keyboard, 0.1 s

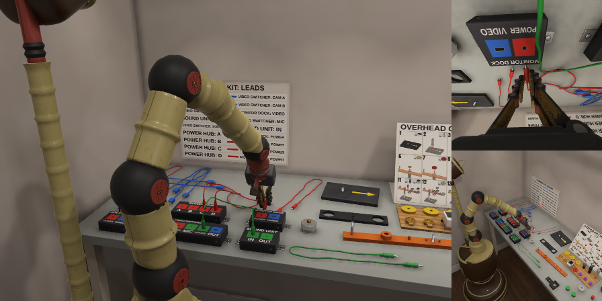R 115 614 1218, 15 86 48, -96 0 29, 10. Base. Camera 1489, -1 33 94, 100 4 0

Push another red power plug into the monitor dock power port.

> a1 r1 s3 x3
